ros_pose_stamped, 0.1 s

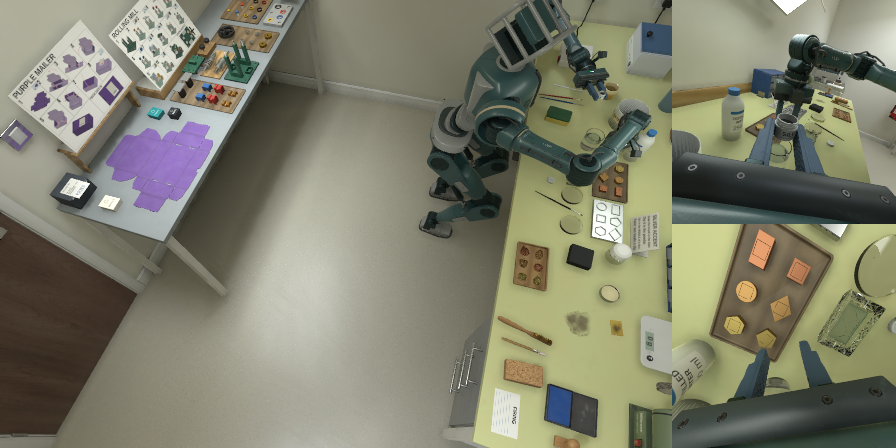R 474 -126 874, 0 -1 -100, -77 -63 1, 40. L 401 86 975, 43 -90 -6, -90 -43 0, 24. Base. Camera -112 -1313 2184, -22 42 -88, 94 32 -8
right_pose: {position: {x: 0.4744, y: -0.1258, z: 0.8738}, orientation: {x: 0.904, y: -0.428, z: 0.002, w: 0.005}}
right_gripper: {position: 0.0404}
left_pose: {position: {x: 0.4012, y: 0.0856, z: 0.9753}, orientation: {x: 0.615, y: -0.388, z: 0.580, w: 0.366}}
left_gripper: {position: 0.0244}
base: {forward: 0.0000, left: 0.0000, turn_left: 0.000}

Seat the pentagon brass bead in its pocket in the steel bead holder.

right_pose: {position: {x: 0.4977, y: -0.1132, z: 0.8717}, orientation: {x: 0.891, y: -0.454, z: 0.005, w: 0.001}}
left_pose: {position: {x: 0.4010, y: 0.0853, z: 0.9752}, orientation: {x: 0.615, y: -0.389, z: 0.580, w: 0.366}}
left_gripper: {position: 0.0001}
